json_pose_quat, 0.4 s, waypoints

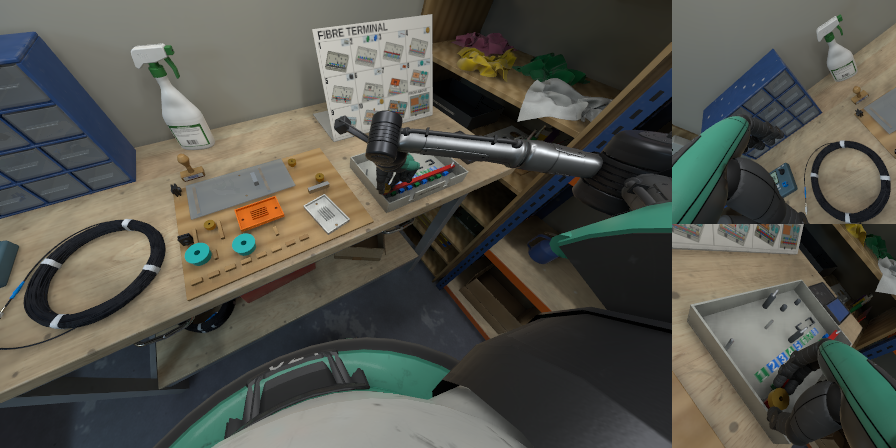R 444 -275 953, 0 1 -100, 53 -85 -1, 22, tips 15 28 124, 23 65 125, 5 65 124, -10 43 56, -22 42 51. L 361 378 1301, 0 -1 -100, -99 -16 0, 96, tips 15 12 123, 21 -106 124, 4 -106 125, -13 -107 122, -28 -104 102. Base. Head -18 52. Camera 94 -22 1365, 54 -19 -82, -30 -95 2
{"right": {"position": [0.444, -0.275, 0.953], "rotation": [0.006, -0.961, -0.276, -0.001], "gripper": 0.022, "thumb": [0.015, 0.028, 0.124], "index": [0.023, 0.065, 0.125], "middle": [0.005, 0.065, 0.124], "ring": [-0.010, 0.043, 0.056], "little": [-0.022, 0.042, 0.051]}, "left": {"position": [0.361, 0.378, 1.301], "rotation": [0.002, 0.763, -0.647, 0.003], "gripper": 0.096, "thumb": [0.015, 0.012, 0.123], "index": [0.021, -0.106, 0.124], "middle": [0.004, -0.106, 0.125], "ring": [-0.013, -0.107, 0.122], "little": [-0.028, -0.104, 0.102]}, "base": [0.000, 0.000, 0.000], "head": [-0.307, 0.906]}

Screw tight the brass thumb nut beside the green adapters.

{"right": {"position": [0.444, -0.275, 0.952], "rotation": [0.006, -0.961, -0.277, 0.000], "gripper": 0.036, "thumb": [0.015, 0.020, 0.124], "index": [0.023, 0.071, 0.126], "middle": [0.006, 0.071, 0.125], "ring": [-0.010, 0.041, 0.061], "little": [-0.021, 0.039, 0.058]}}
